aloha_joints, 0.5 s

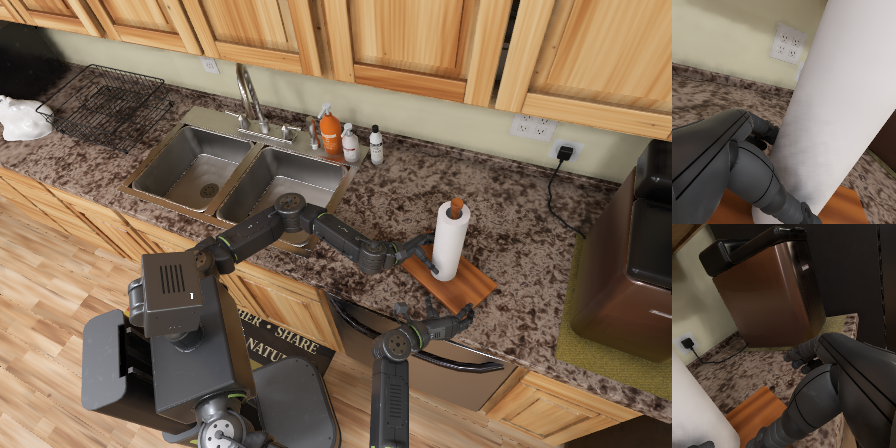R joints 87 48 -84 112 -154 58 -39, 631 -106 142, 57 68 -47, 79 -62 6, 81, tips 13 -11 103, 18 89 104, 3 90 105, -10 90 102, -23 87 86. L joints 78 27 -79 93 15 -68 143, 694 45 91, 66 -57 -49, -67 -74 -5, 81, tips 13 10 103, 18 -88 105, 3 -90 105, -11 -91 102, -23 -88 86. Torso joints 649. Camera 356 -423 1076, 9 57 -82, 93 -34 -13
[1.363, 0.479, -1.383, 1.617, 0.265, -1.178, 2.497, 1.00, 0.013, 0.010, 0.103, 0.018, -0.088, 0.105, 0.003, -0.090, 0.105, -0.011, -0.091, 0.102, -0.023, -0.088, 0.086, 1.523, 0.834, -1.462, 1.963, -2.686, 1.021, -0.685, 1.00, 0.013, -0.011, 0.103, 0.018, 0.089, 0.104, 0.003, 0.090, 0.105, -0.010, 0.090, 0.102, -0.023, 0.087, 0.086, 0.649]

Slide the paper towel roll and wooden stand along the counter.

[1.360, 0.395, -1.381, 1.489, 0.249, -1.135, 2.486, 1.00, 0.013, 0.010, 0.103, 0.017, -0.089, 0.104, 0.003, -0.090, 0.105, -0.011, -0.091, 0.102, -0.023, -0.088, 0.086, 1.523, 0.835, -1.462, 1.964, -2.686, 1.021, -0.686, 1.00, 0.013, -0.011, 0.103, 0.018, 0.089, 0.104, 0.004, 0.090, 0.105, -0.010, 0.090, 0.102, -0.023, 0.088, 0.086, 0.649]
